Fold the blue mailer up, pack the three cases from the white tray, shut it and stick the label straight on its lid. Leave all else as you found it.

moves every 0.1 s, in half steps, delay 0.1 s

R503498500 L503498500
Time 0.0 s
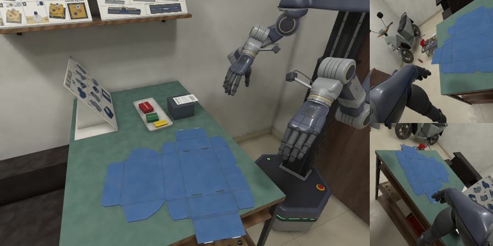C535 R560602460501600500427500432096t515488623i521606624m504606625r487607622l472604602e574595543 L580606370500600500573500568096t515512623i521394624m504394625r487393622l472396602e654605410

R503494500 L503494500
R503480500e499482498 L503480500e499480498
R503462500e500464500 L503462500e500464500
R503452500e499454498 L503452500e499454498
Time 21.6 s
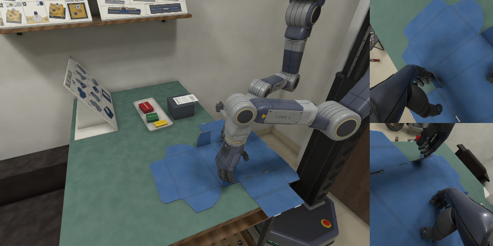C535 R551643416500600500419500441060t515510625i521585625m504584625r488585622l472587609e624607488 L540630371555580522575440529060t515491624i521417625m504415626r488415622l473413609e607588374

L488522526
Rm500501501 L491520521
Ri501499500 L496512511i501498500
hold
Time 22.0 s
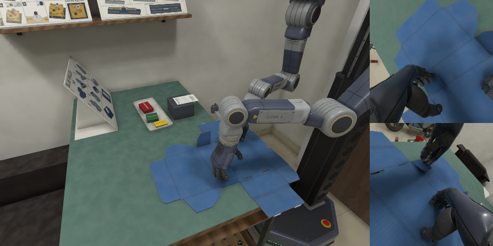C535 R551643416500600500419500441060t515510625i521585626m504584625r488585622l472587609e624607488 L538634376555580522575440529060t515491624i521417626m504415626r488415622l473413609e606587377

hold
hold
Rm500501501
Li499498500
L502500499
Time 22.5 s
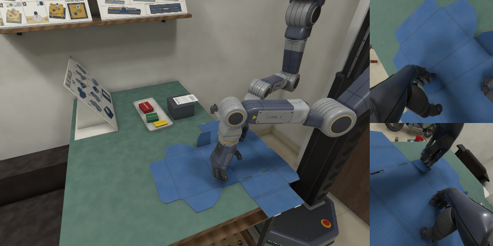C535 R551643416500600500419500441060t515510625i521585626m504584625r488585622l472587609e624607488 L537635377555580522575441529060t515491624i522416626m504415626r488415622l473413609e606587377

Li499498499
hold
L500500500
hold
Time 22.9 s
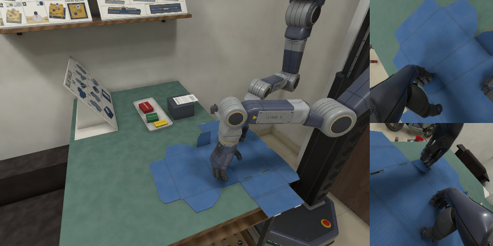C535 R551643416500600500419500441060t515510625i521585626m504584625r488585622l472587609e624607488 L537635377555580522575441529061t515491624i521415625m504415626r488415622l473413609e606587377

Rm500500501r500497500l500497500 L505490493498500501500i500499500
Rt501511499i500494500m500497500 L520462477495500507500i500500501
Rt502525496i499487499m500493499 L535442467495506515500
Rt503537491i499480497m500489498 L547450478495520522500
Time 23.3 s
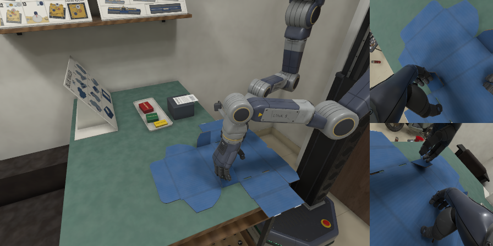C535 R551643416500600500419500441054t515514624i521584626m504583625r488583622l472584609e624607488 L540630374552583520577445530061t515491624i521414625m504415626r488415622l473413609e608588376

R507508505506498495500t499493501i500498500m500499500 L556468497495532528500i500501500
R507488505506490495500i501500500 L560484515495542534500
R501472502505478496500i501507501 L559494520493546535500
R492474494500456497500 L559496523492546536500
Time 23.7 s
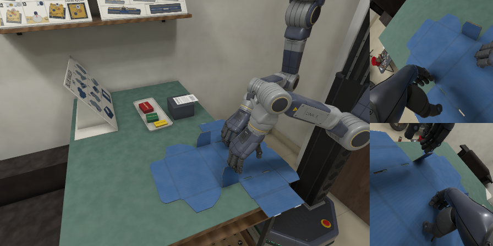C535 R552642416502600502423503436047t515518625i521580625m504580625r488582622l472584609e623607487 L551624373534594505593466510061t515491624i521416626m504415626r488415622l473413609e624599376

R488486489499440498500i500501500 L561498525493548538500
R487496488498436501500 L566502525494550539500
R490498488498438501500 L572502528495550541500
R490498488499440498500 L571504531500544543500
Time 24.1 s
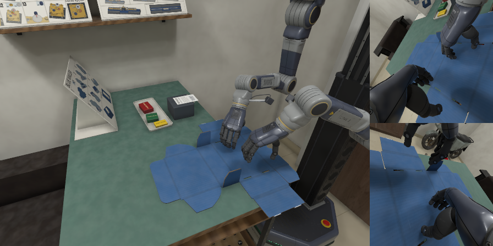C535 R549639414501600502457503410054t515512625i521581625m504581625r488582622l472584609e618607482 L563624378504600492597494475061t515491624i521416625m504415626r488415622l473413609e650607381

R488498489499440498500 L568508536502536543500
R488498489498440501500 L569514544507528542500
R489500491498442501500 L572516547510524542500
R491502492498450501500 L570518548512522542500
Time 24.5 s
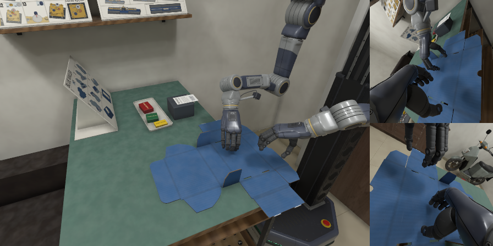C535 R546639411500600502501502400054t515512625i521581625m504581625r488582622l472584609e606606476 L577626387470595498584526452061t515491624i521416625m504415626r488415622l473413609e680603394

R491506492497458500500 L569520546514520541500
R495516494500472500500 L565524545513518539500e572444520
R499528498500488500500 L555530540510516536500e545458519
R501534502 L539542533509510532500
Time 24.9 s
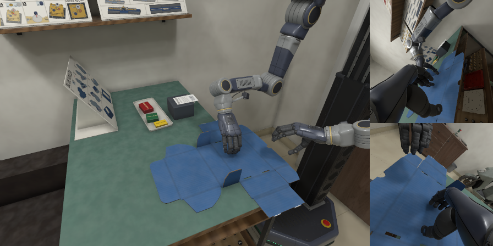C535 R544642409500600501528501404054t515512625i521581625m504581625r488582622l472584609e597603472 L591630397443581512564553445061t515491624i521416625m504415626r488415622l473413609e703589402

R501532502 L522552526508504528500
R503528503 L508558522505500522500
R501530504t500501500 L497558515504498517500
Ri499501501m500501501 L485540507502498511500
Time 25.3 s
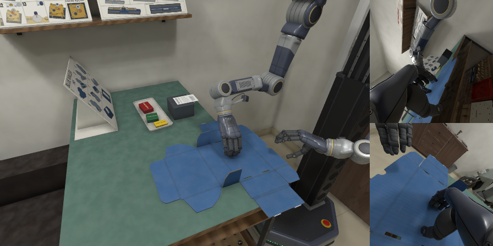C535 R544643409499600500528500404054t515511625i522580625m504581625r488582622l472584609e597603472 L595640403429568517551567446061t515491624i521416625m504415626r488415622l473413609e703587406

Ri499502501 L473516499
Rt500502500 L465502496
L464498494
Rt500503500i498503501 L472486495499500496500
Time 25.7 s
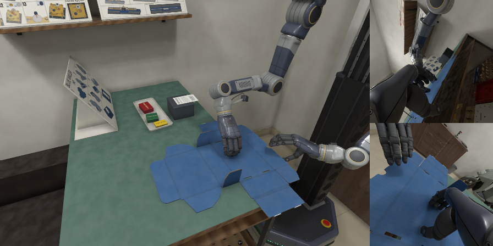C535 R544643409499600499529499404054t515511624i522580625m504581625r488582622l472584609e597603472 L589644402426565517549569447061t515491624i521416625m504415626r488415622l473413609e698591406

Rm499502501 L485474497498500491500
L486468499495498485500
Ri498503500 L480468498493498480500t499498500
Rt500503500 L476470497491498474500
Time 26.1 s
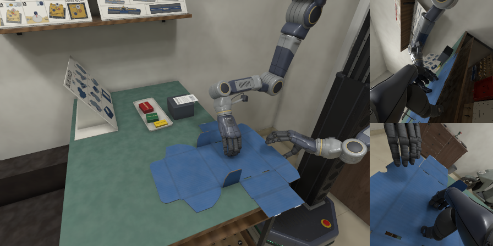C535 R544643409500600499529499404054t515511624i521580626m504581625r488582622l472584609e597603472 L586640402430570515554565446063t516493624i521416625m504415626r488415622l473413609e698591404

Ri498503500 L471472493490496469500t498494500
Ri498503500m500502501 L464472492493490467500t497493500
L458474488496484464500t496492500
Rt501504500i499504500 L453478482497478463500t496491500
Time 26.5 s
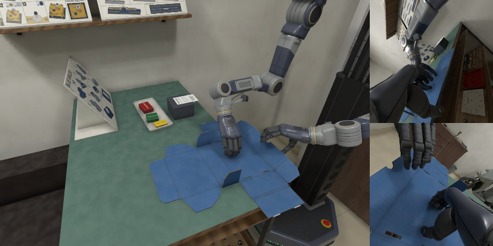C535 R544643409499600499529499404054t515512624i521581625m503581625r488582622l472584609e597603472 L581634401450586507571545446065t517495624i521416625m504415626r488415622l473413609e697593398

Rm501502501 L446484477500474460500t496491500
L444490472504468462500t496491500
L444494466507464468500t496491500
Ri499502501 L446502465509462477500
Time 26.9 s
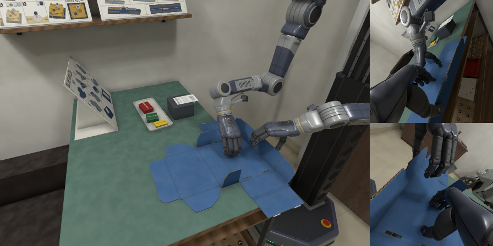C535 R544643409499600499528499404055t515512624i521582625m504582625r488582622l472584609e597603472 L571631396475597501590524464062t516492624i521416625m504415626r488415622l473413609e683601396

L449508465510462484500t495492500
Ri500502501 L451516468507462489500t495493499
Rt499503501 L454526468502464493500
L469522476499476496500t495494499
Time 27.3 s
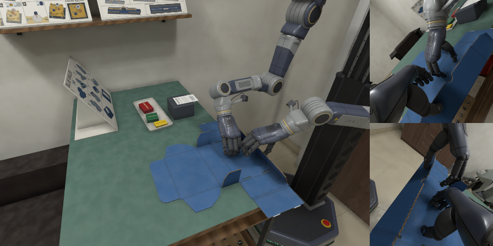C535 R544643409499600498528499404055t516512624i521582626m504582625r488582622l472584609e597603472 L561633390485599502599515493059t516490625i521416625m504415626r488415622l473413609e669606389

Ri500501501 L487512488499490498500
R504530502i500501500 L516498497499492498500
L545486503499488496500t496495500
L566492504499490496500t497498500
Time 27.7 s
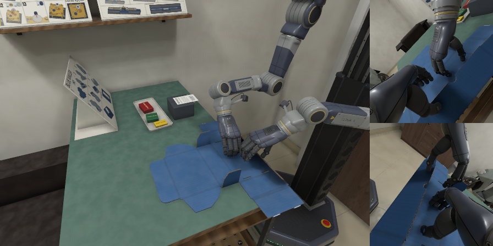C535 R544643409499600499528499404054t516512625i521582626m505581626r488582622l472584609e597603472 L562633388487599500599513504056t513486624i521416625m504415626r488415622l473413609e668606388

Rm499501501 L574504494500494497500t498500500
Rt498503500 L571514463500496500500t500501500
L565518426500496503500t501503500
Rt498504499 L548516424501496504500t503504500
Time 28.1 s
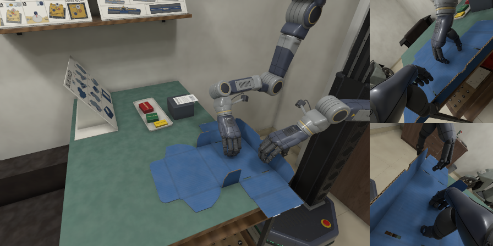C535 R544643409499600499528500404054t516512625i521581625m504581625r488582622l472584609e597603472 L578633383487599499599513509056t511486624i521416625m504415626r488415622l473413609e683601397

L531510447t503504500
L513506473500498500500
L502502490
Rm499502501 L499502498499500498500
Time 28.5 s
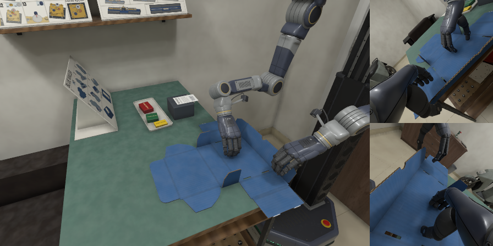C535 R544643409499600499528499404055t515511624i521581625m504581625r488582622l472584609e597603472 L584635373485599499598515511060t514490624i521416625m504415626r488415622l473413609e688598402

hold
Ri501501500
Rt498505500 L499502498
L493500495
Rm499502501 L475492487500500503500
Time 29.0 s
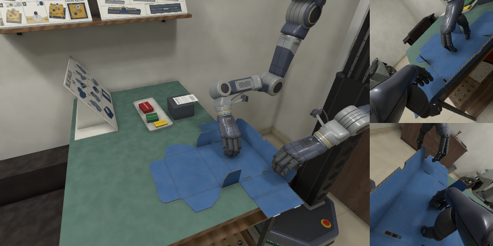C535 R544643409499600499528499404055t515512624i521582625m504581625r488582622l472584609e597603472 L584635373485599498598515511060t515490624i521416625m504415626r488415622l473413609e688598402

L456486480500498503500
L446488483502496496500
Ri501501501 L442492494502494487500
L443500507501492483500
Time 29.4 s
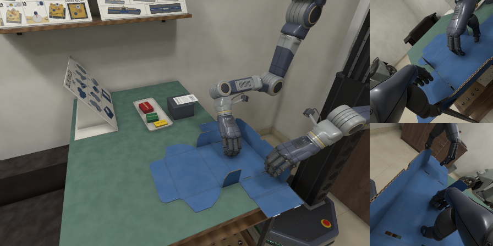C535 R544643409499600499528499404055t515512624i521582625m504581625r488582622l472584609e597603472 L576632370485599499598515512061t515492624i521416625m504415626r488415622l473413609e680602397

Rt498506501 L445508518503492485500
L452514530503492485500t502498501
L463520537501492486500t502497501
Rt497506500i501501500 L475522542502492487500t503497501
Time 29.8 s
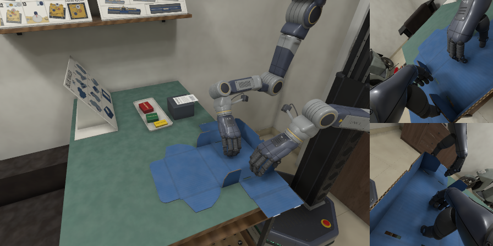C535 R544643409499600499528499404054t516512625i521582626m504582625r488582622l472584609e597603472 L565634375499600500598501519062t513492624i521416625m504415626r488415622l473413609e665606387

L488522547504492489500
L500522543502494490500
L509518535500494494500t502500500
Rt497505499 L515514527500494497500
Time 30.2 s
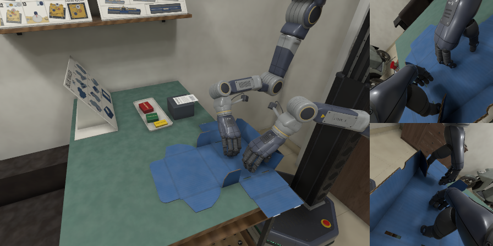C535 R544643409499600500528500404054t516512625i521582625m504582625r488582622l472584609e597603472 L563639384507600502597493524059t515489625i521416625m504415626r488415622l473413609e660607384

L509506511501500502500
Rt496505499 L488484474499510508500t502502500
Ri501500501 L475456450498520513500t501502499
L483422459499528517500t500502499
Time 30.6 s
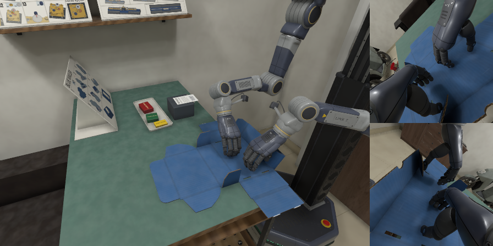C535 R544643409499600499528499404055t516512624i521582625m504582625r488582622l472584609e597603472 L563637383503600501598497521059t516489625i521416625m504415626r488415622l473413609e662607384

Rt496506499 L503406473498532520500t499501500
L532426473501536526500
L558456463505540530500t499500500
L573484453506542534500
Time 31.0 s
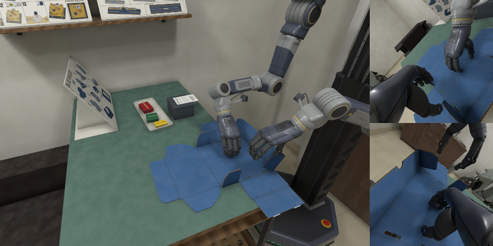C535 R544643409500600498528498404054t515513624i521581626m504582625r488582622l472584609e597603472 L566620376486599502599514495060t516491625i521416625m504415626r488415622l473413609e664607387

L578504444506540534500
Rt497504500i500500499 L575526433509538532500
Ri500500499 L567546427510536531500
Rt498503501i500499500 L558556426512532526500
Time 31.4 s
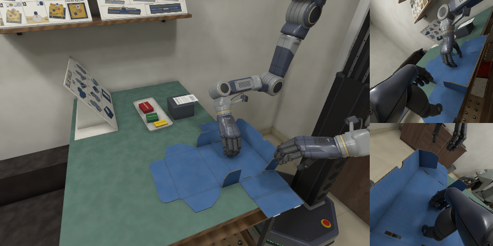C535 R544643409499600498528499404053t514514624i521582625m504582625r488582622l472584609e597603472 L582622364464592515586539468060t515490624i521416625m504415626r488415622l473413609e672604399

Ri500500501m500501501 L548560433511528522500
Rt499503501i500500501 L532564451509522516500
L518568472506516510500
Rt499503500 L507568486505512506500
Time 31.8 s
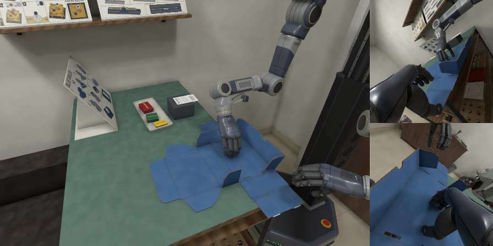C535 R544643409499600499528500404052t514513625i521581625m504581625r488582622l472584609e597603472 L591634352453583529571555457060t515491624i521416625m504415626r488415622l473413609e661606392

Rt499502500 L496560495505508503500
L480536501
Rt500502500 L466514503
L461506504
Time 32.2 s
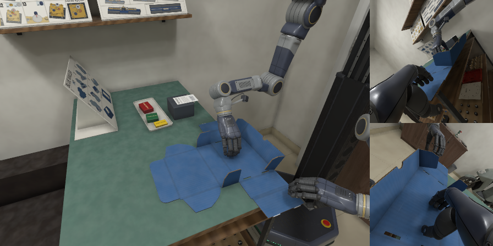C535 R544643409499600499528499404052t514513625i521581625m504581625r488582622l472584609e597603472 L589644351452581533567559455060t515491624i521416625m504415626r488415622l473413609e657607387

Rt500501500m501503501 L464496504
L472462508
Rt500501500i499501500 L480428514
Rt500501500 L487414522
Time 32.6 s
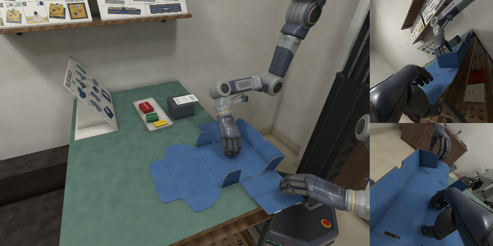C535 R544643408499600499528499404053t514513624i522581625m504581625r488582622l472584609e597603472 L582639352452581533568558455062t516492624i521416625m504415626r488415622l473413609e656607386

Rm500503501 L485414529
L482420537
L478428548t499497501
Rt501500500m500503501 L476438558
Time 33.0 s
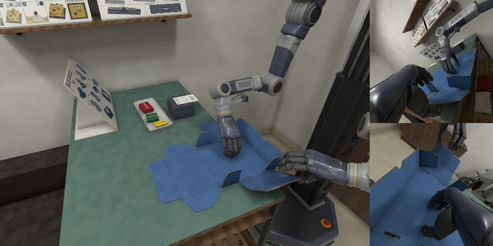C535 R544643408499600499528499404053t514513624i521581625m504581625r488582622l472584609e597603472 L579621359452582533568558455062t515492624i521416625m504415626r488415622l473413609e659607389

L474446565
Ri499502501 L472460574
Rt501500501 L470472576t500497500
Ri498502501m500504502 L474486565
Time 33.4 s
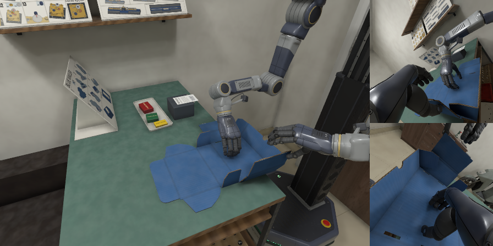C535 R544643408499600499528499404053t514513624i521581625m504581625r488582622l472584609e597603472 L573610374452582533568558455061t514491625i521416625m504415626r488415622l473413609e665606392

L479494552
L482500547t501497499
Rt502499500 L484494540
Rm501504501 L490462519t502498499
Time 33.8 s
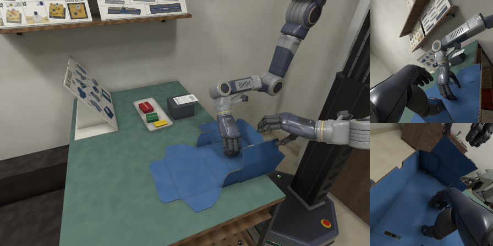C535 R544643409499600499528499404052t514513625i521581626m504581626r488582622l472584609e597603472 L569608386452581533568558455059t514490624i521416625m504415626r488415622l473413609e669605393

Rt502498500 L495436504
L499454498t502500500
Lt500502501
Rt503498501
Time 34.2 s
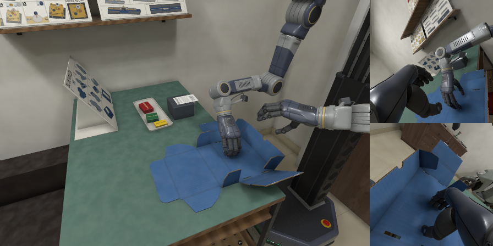C535 R544643409499600498529499404053t514513624i521581626m504581626r488582622l472584609e597603472 L568599387452581533568558455058t516488624i521416625m504415626r488415622l473413609e667606391

Ri499503500
hold
Rm500504500
Rt503497500 L496502498
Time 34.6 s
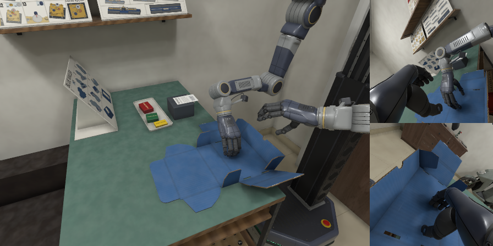C535 R544643409499600499529499404053t515513625i521581626m505581625r488582622l472584609e597603472 L568599387452581533568558455060t515490625i521416625m504415626r488415622l473413609e667606391

L494502500
Ri499502500
Rm500502501
Rt503497501m500501501
Rt503496501i499504500m499502501r500501500l500501500 Lt500501500m500501500r500501500l500501500
R504506507t503493501i499506500m499504501r500503500l500503500 L489524502491508489500t500497500i500502500r500503500l500503500
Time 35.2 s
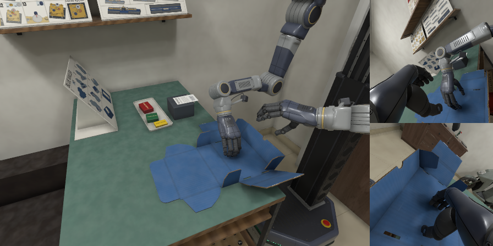C535 R544643408499600499529499404054t515513624i521581625m504583625r488582622l472584609e597603472 L568599387452581533568558455060t515490625i521416625m504415626r488415622l473413609e667606391

R503468510503506500500i499507500m499505501 L471558506477518473500t501482498i500509500m500505499
R506440519500520500500t500497500i500504500 L459580511467522462500t500495500i500503500m500502500
R507434536497540500500t498501499i501499500m501499499 L463588516466522461500t501480497i500512499m500508499r500501500
R513446549496554501500t498502499i501497500m501497499 L473594521467520465500t499508500i500497500m500500501
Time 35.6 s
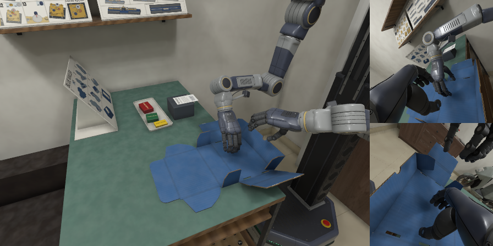C535 R544637411499600500522500403066t517507625i520587625m503587626r488585622l472587609e599604473 L563611388471592525571538440045t516480624i521421626m504419625r488417622l473416609e657607384

R513454552496558501500t498502499 L477600525470516471500m500499500
R511460553496560501500t499501500 L478598524473512478500
R513462558496562501500 L482590518480508483500
R523472557494560502500 L489574512488506489500
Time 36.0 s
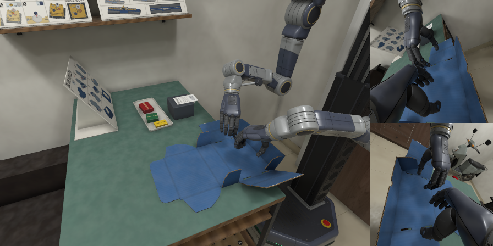C535 R546626422498600497479497402061t515509624i521585625m504585625r488585622l472587609e612607480 L558633392496600505567506426052t515486624i521419626m504419625r488418622l473416609e647606380

R534486558491556505500 L497556505495502497500
R549500561490552506500 L501536502
R562514560488546510500 L506526500i500499500
R551530551488542510500 L506528498
